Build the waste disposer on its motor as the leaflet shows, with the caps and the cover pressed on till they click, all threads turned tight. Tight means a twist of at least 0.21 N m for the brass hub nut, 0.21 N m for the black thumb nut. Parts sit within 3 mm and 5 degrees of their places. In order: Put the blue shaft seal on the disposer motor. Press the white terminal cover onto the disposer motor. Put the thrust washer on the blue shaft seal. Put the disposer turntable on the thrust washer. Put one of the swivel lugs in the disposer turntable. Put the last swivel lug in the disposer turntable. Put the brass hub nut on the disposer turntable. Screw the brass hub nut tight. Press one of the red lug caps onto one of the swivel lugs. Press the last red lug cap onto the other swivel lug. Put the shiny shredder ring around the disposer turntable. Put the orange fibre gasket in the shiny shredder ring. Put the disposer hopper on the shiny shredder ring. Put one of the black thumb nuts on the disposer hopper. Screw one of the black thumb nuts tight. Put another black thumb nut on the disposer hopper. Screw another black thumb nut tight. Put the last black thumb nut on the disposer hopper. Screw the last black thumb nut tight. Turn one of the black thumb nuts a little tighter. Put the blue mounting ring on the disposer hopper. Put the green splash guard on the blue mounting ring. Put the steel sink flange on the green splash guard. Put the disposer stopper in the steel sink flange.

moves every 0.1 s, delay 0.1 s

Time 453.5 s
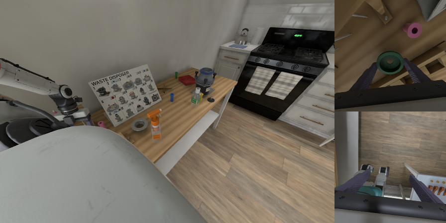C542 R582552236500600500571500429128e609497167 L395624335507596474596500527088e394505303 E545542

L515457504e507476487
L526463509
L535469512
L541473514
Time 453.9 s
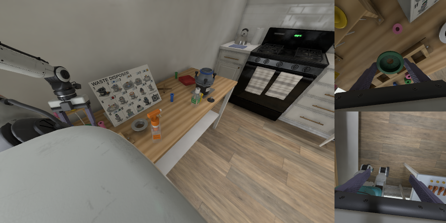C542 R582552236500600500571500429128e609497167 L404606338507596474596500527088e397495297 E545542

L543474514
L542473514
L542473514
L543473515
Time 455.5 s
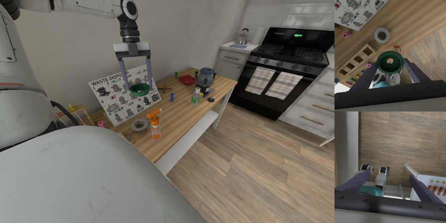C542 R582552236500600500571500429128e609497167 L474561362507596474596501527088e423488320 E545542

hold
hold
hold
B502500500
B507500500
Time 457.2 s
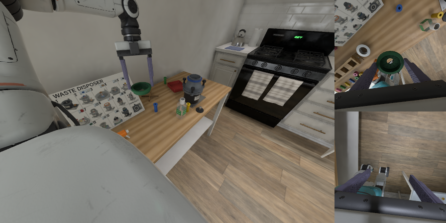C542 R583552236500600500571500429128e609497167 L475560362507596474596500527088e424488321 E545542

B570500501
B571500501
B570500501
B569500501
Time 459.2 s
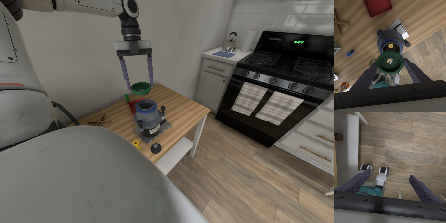C542 R582552236500600500571500429128e609497167 L475561362507596474596500527088e424488321 E545542

L505514501503501500500
L506524501503501501500
L505530501503501500500
L503529501
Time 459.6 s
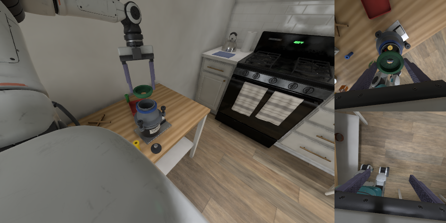C542 R582552236500600500571500429128e609497167 L476565362507597476597500526088e424489322 E545542

L501523500501500500500
L499515500
L500508500
L500503500
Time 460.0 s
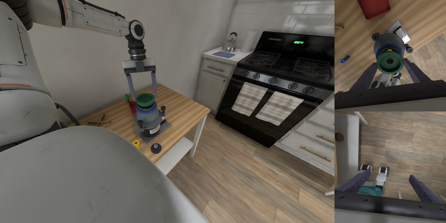C542 R582552236500600500571500429128e609497167 L477577362506597478597500525088e423492324 E545542

hold
hold
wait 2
L501500501
hold
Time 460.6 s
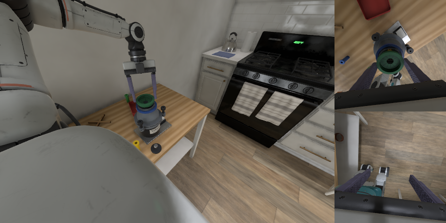C542 R582552236500600500571500429128e609497167 L477578362506597478597500525088e423493324 E545542

hold
hold
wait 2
L500501500499500500500
L500503500
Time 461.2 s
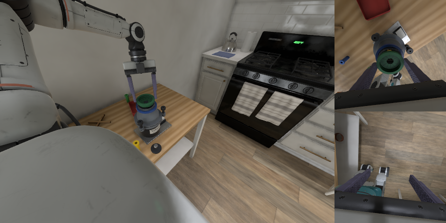C542 R582552236500600500571500429128e609497167 L477578363506597478597500525088e424493324 E545542

L500504500
L500504500
L500505500
L500505500e501500501
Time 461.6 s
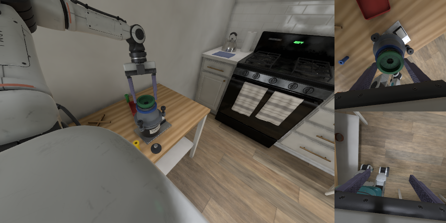C542 R582552236500600500571500429128e609497167 L478580363506597478597500525088e424493325 E545542

L500504500e501499500
L500502500e501500500
hold
hold
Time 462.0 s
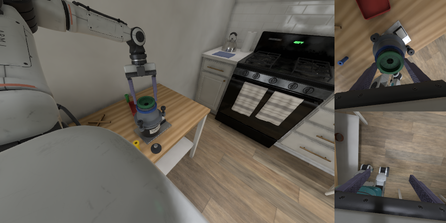C542 R582552236500600500571500429128e609497167 L477581363506597478597500525088e424494326 E545542

hold
L500501500
L500503500
L500505500
L500505500
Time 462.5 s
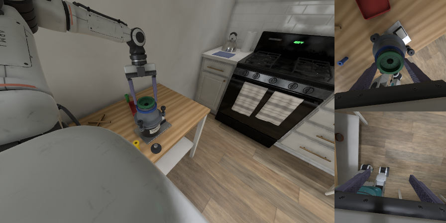C542 R582552236500600500571500429128e609497167 L477582363506597478597500525088e424494326 E545542

L500504500
L500503500
hold
L500502500500500499500
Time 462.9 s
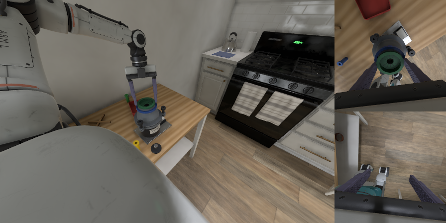C542 R582552236500600500571500429128e609497167 L477583363505597478597500525088e425494326 E545542

hold
hold
L500502500500500499510
hold
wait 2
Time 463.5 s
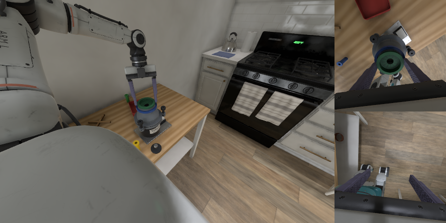C542 R582552236500600500571500429128e609497167 L478583363506597478597500525088e424494326 E545542

hold
hold
L500497500
L500493500
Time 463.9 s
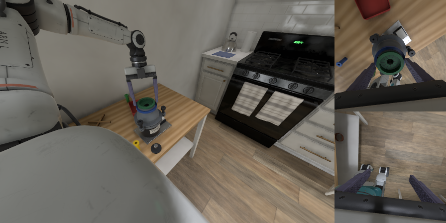C542 R582552236500600500571500429128e609497167 L477583363507597478597499525098e424495326 E545542

L497485499
L492476497501500501500
L482475492504500501500e484488480
L467483486506499502500e472488469
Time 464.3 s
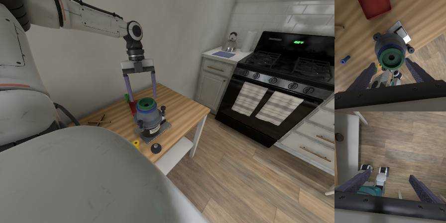C542 R582552236500600500571500429128e609497167 L475576362506598479597499525098e422493323 E545542

L456490482508499503500e466491461
L452494481508500503500e467491454
L452496481508500503500e473491451
L453499481508500504500e473499452
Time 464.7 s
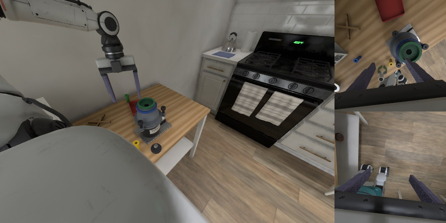C542 R583552236500600500571500429128e609497167 L456572354504600491597499526098e408488306 E545542

L461509484506500503500e476508464
L475525491504500502500e485509483
L488532497
L496529499
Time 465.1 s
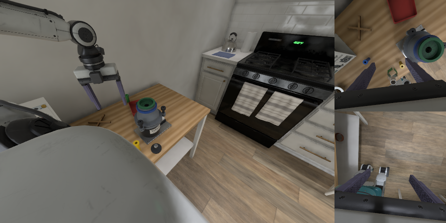C542 R583552236500600500571500429128e609497167 L442579349501600500597499526098e398490291 E545542

L499519499
hold
L500501500
hold
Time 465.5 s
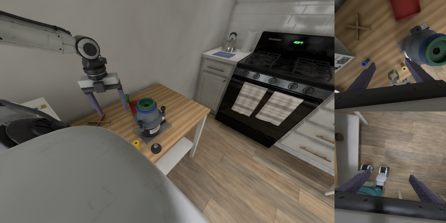C542 R582552236500600500571500429128e609497167 L441585348500600500597500526098e397492293 E545542

hold
B499500500
B493500500
B485500500
B476500500
B468500501
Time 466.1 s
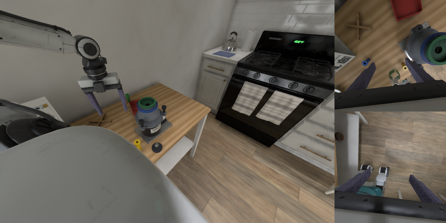C542 R582552236500600500571500429128e608497167 L441585348500600500597500526098e397492293 E545542

B461500501
B454500501
B448500501
B444500501
